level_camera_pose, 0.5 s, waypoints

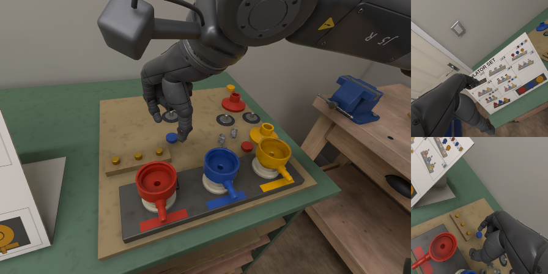R -42 203 244, 1 100 -1, -72 1 70, 30, tips 15 14 125, 15 75 125, 6 43 74, -10 41 66, -21 40 59. L -450 13 -39, 0 100 0, 36 0 -93, 96, tips 15 12 123, 21 -106 124, 4 -106 125, -13 -107 122, -28 -104 102. Base. Head -22 30. Camera 346, 6 68 73, 100 -9 0
R489551311501600499428501570030t500500500i500500500m500500500r500500500l500500500 L387503240500600500536500407096t500500500i500500500m500500500r500500500l500500500 B500500500 E500500

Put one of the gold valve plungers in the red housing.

R474566316500600499442500581006t501517498i501481497m500500499l500500499 E501500
